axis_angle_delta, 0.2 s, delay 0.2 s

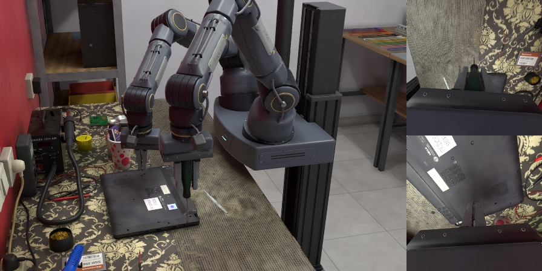R 459 157 72, -2 -15 -99, 96 -29 2, 4. L 396 506 194, 0 0 -100, 100 0 0, 26. Base. Camera 588 1452 747, -22 -89 -41, -97 23 1

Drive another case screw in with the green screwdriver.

right position: 1.2 1.0 -0.2; rotation: -0.33 -0.15 0.93 31.3; gripper: 0.6
left position: 0.0 0.0 0.0; gripper: 0.0
base: 0.0 0.0 0.0
